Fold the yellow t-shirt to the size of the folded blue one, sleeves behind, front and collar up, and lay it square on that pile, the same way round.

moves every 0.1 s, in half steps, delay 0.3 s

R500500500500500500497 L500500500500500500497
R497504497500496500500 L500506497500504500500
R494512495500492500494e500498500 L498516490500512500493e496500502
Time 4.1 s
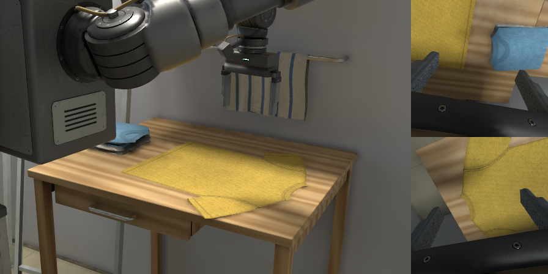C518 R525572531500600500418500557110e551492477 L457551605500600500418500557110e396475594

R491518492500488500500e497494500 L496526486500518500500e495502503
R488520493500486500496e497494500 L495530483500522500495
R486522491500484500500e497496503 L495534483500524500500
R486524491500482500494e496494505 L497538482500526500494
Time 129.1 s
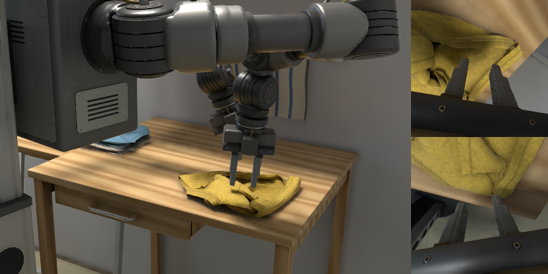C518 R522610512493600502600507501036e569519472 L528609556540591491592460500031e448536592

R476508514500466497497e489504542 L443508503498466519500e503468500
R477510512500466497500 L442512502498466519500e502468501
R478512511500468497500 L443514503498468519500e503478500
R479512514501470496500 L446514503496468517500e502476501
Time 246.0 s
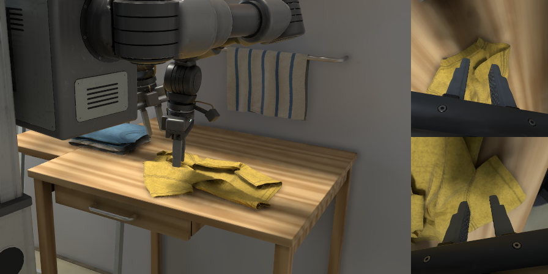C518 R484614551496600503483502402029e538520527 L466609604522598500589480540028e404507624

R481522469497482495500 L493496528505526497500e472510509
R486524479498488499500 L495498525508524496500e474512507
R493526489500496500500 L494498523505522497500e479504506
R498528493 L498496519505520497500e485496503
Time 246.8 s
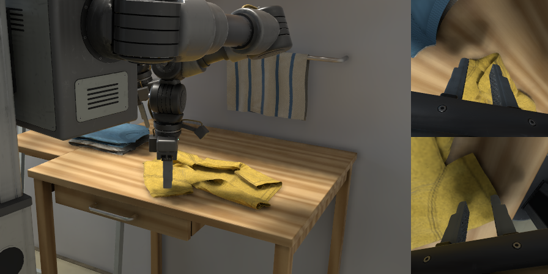C518 R479625541500600500501500400032e532528531 L464608616527596500596473502031e395507627

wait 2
R500504500
R500508503
R500508503
R499508502
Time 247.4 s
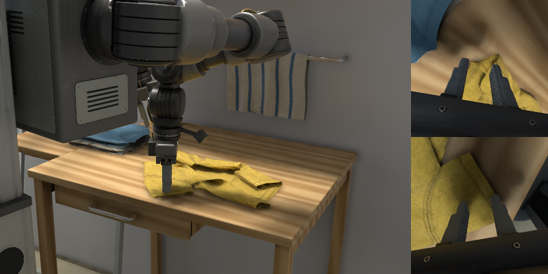C518 R478626541500600500500500400032e532531531 L464608616527596499596473499031e394507627

R499510502
R499510502
hold
hold
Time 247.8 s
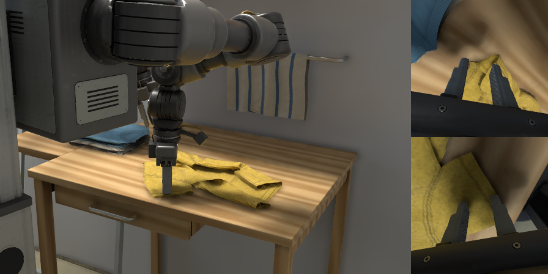C518 R478627542500600500500500400032e532532531 L464608616527596499596473499031e394507627

R500504500500500500495
hold
hold
hold
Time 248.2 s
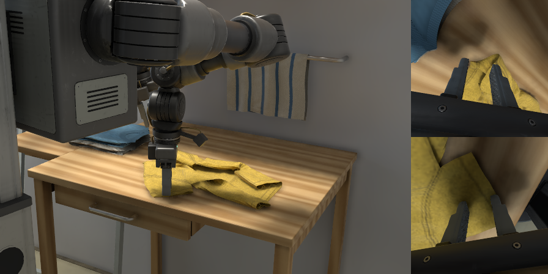C518 R478628542500600500500500400032e531533531 L464608616527596499596473499031e394507627

R500504500500500500495
hold
hold
hold
R500504500500500500496
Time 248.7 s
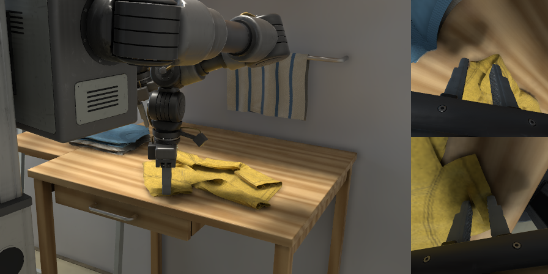C518 R478628542500600500500500400023e531533531 L464608616527596499596473499031e394507627

hold
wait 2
R501504498500500500495
hold
hold
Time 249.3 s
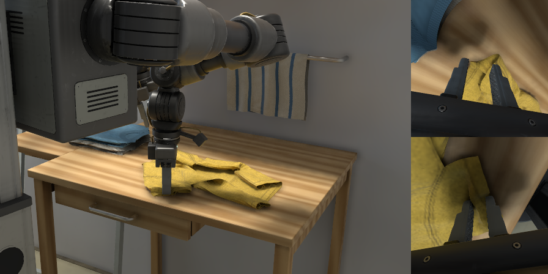C518 R478628542500600500500500400019e531533531 L464608616527596499596472499031e394507627

hold
R501504498500500500496
hold
hold
hold
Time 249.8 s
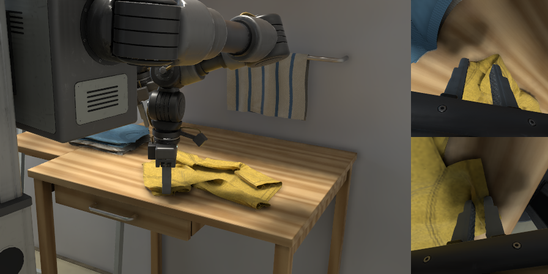C518 R478628542500600500500500400014e531533531 L464608616528596499596472499031e394507627

R500504500500500500497
hold
hold
hold
R501504498500500500495
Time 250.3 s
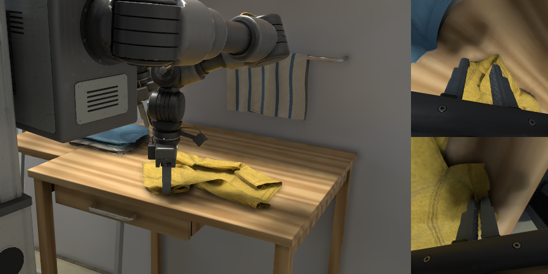C518 R478628542500600500500500400006e531533531 L464608616528596499596472499031e394507627

hold
hold
hold
hold
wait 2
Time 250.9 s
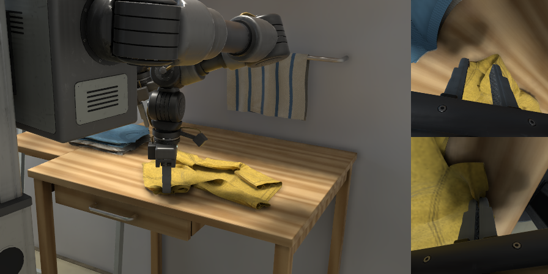C518 R478628542500600500500500400002e531533531 L464608616528596499596472499031e394507627

hold
R497496497500502500500
R494488498500504500500
R493482497500506500500
R491480495500506500500e494480508
R490480497500506500500
R490480497500508500500
R488478498499510502500e490476510
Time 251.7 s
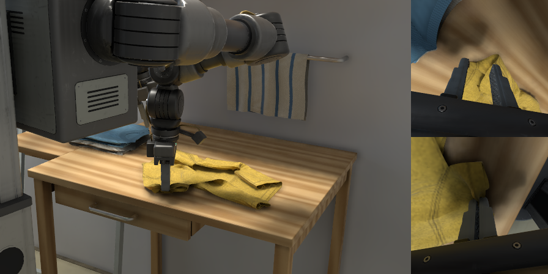C518 R477626542500600500498500400002e531531531 L464608617527596499596473499031e394507627

R487478497499512502500e486468511 Le500502500
R486476499500512500500e483466512
R486474501500512500500
R486480499500512500500e484478510
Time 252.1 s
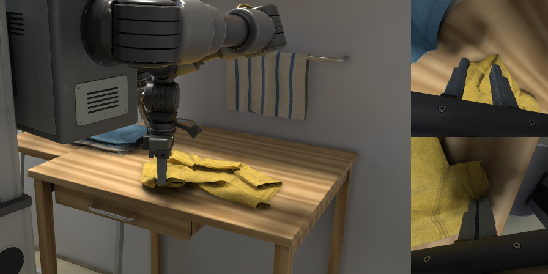C518 R475622541500600500492500400002e529527533 L464608617528596500596472499031e394508627

R486478499500512500500
R484476500500512500500
R484476500500512500500
R487476500498512499500
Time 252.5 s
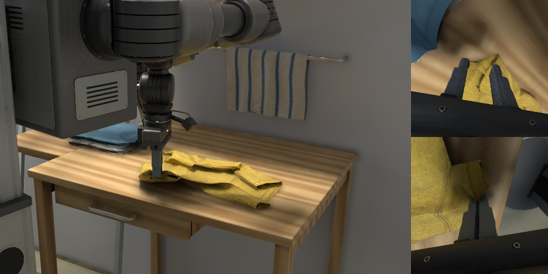C518 R472617541500600500483500401002e526521536 L464608616527596499596473499031e394507627

R487476500500512500500
R493486499500508500500
hold
R500500500
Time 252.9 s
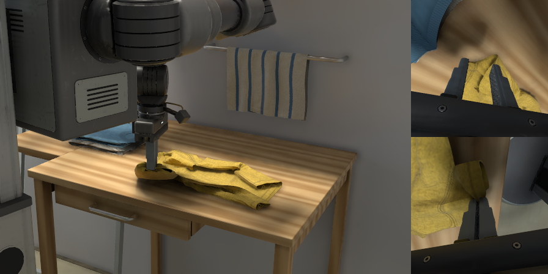C518 R469612541500600500475500403002e523516537 L464608616527596499596473499031e394507627

hold
hold
hold
hold
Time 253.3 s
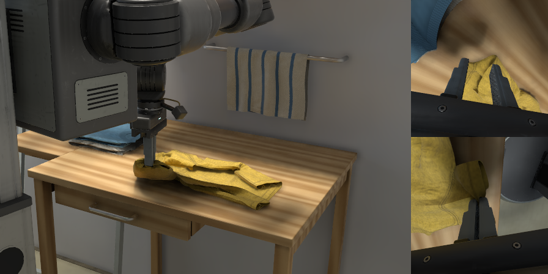C518 R468610541500600500472500404002e522515538 L464608617527596499596473499031e394507627

hold
hold
R513492513497508503500
R525482523495516503500
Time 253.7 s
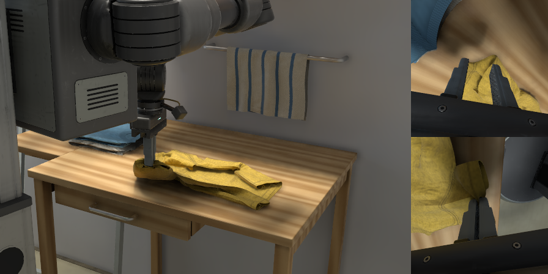C518 R468610541500600500472500404002e522515538 L464608616527596499596473499031e394507627

R531478528493520505500
R533482529495520503500
R534486531492520504500
R533492532489518504500
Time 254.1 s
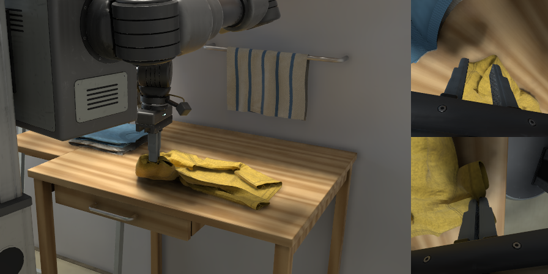C518 R471608544498600498465497406002e525514536 L464608616528596499596472499031e394507627

R533496532489518504500
R535498533491520505500
R535504533489520507500e513502490
R532510531489518507500
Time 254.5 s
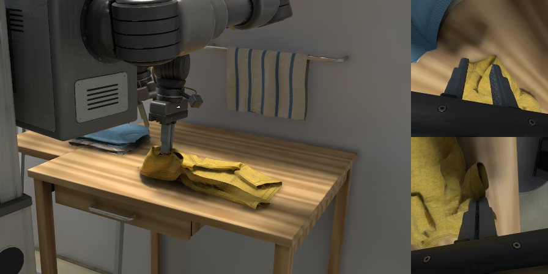C518 R478605551494599492452490413002e531512532 L464608616528596499596472499031e394507627

R530514532491518508500
R530516532490520510500
R527522527490518510500
R522526523488516508500
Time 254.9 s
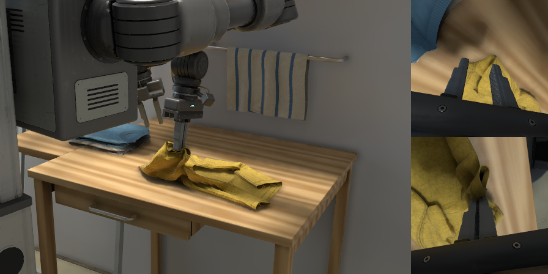C518 R485606558488598485441481421002e534513530 L464608616527596499596473499031e394507627

R519530521488516508500
R519528521491516508500
R516528515491514508500
R511524512494512508500
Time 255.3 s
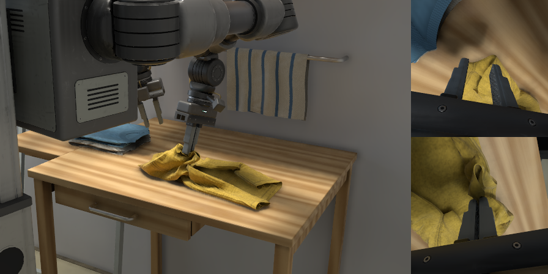C518 R491611563479595479434470431002e534518530 L464608616527596499596473499031e394507627

R508524509495510506500
R508522506495508506500
R505514504496506505500
hold
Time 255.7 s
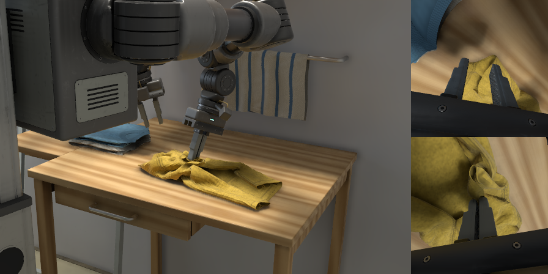C518 R494617567471593476429462440002e532524531 L464608616527596499596473499031e394507627

hold
hold
hold
hold
hold
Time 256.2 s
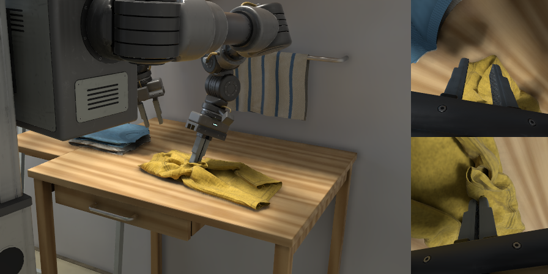C518 R495619567468591475428459443002e532527531 L464608616527596499596473499031e394507627

hold
R495496503499498502500
R490492510495498503500
R488490511495498503500
R487490513496496505500
R488490511496496505500
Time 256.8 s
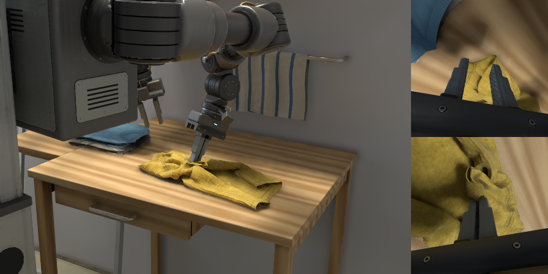C518 R494619568467591474429458443002e531527532 L464608616527596499596473499031e394507627

R490492510493496505500
R491496511493498505500
R491500514493498505500
R491502514494496508500
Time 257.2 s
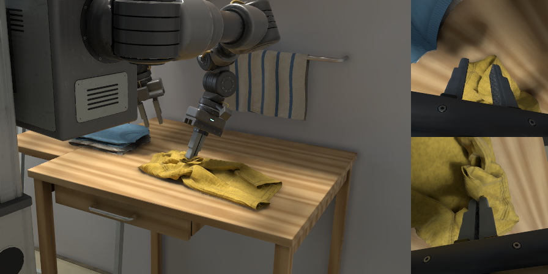C518 R492617571465589470432454443002e526526535 L464608616527596499596473499031e394507627

R491502514494496508500
R493502512494498508500
R494502513495498506500e450506521
R497500510e466502513
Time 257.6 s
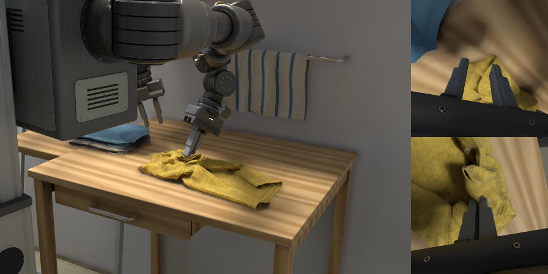C518 R490617573462586465436448443002e517527540 L464608617527596499596473499031e394507627

R497498503499498502500e488500506
R498500499e500502500
Re502500501
hold
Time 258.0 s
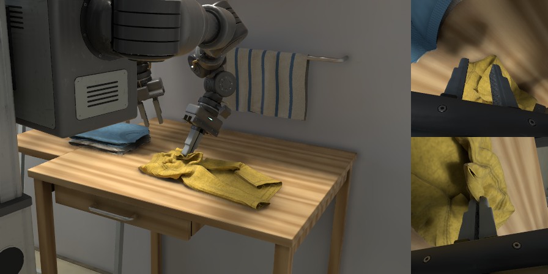C518 R489617576459583462438444444002e508528544 L464608617528596499596472499031e394507627

hold
hold
R500504497503500497510
R500506497505500494511
R501506498506500492500
